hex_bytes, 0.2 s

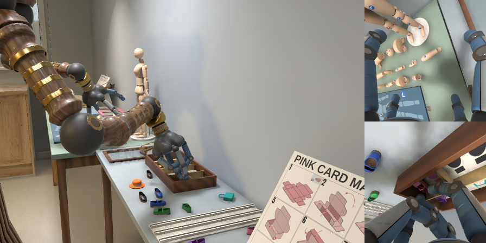R 5 456 1178, 44 89 -16, 83 -33 45, 0, tips 0 34 114, 20 1 177, 0 -8 140, -14 1 180. L -385 320 1734, 38 78 49, 70 10 -70, 195, tips 0 110 179, 110 0 179, 0 -110 179, -110 0 179. Base. Camera 500, 0 21 98, 100 0 0

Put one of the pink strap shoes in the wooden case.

74F79874280A839883FFF80080980F7BD8007FC80080080080C7F47FD800800800800800800000800800800800800800800800800800800800800800800
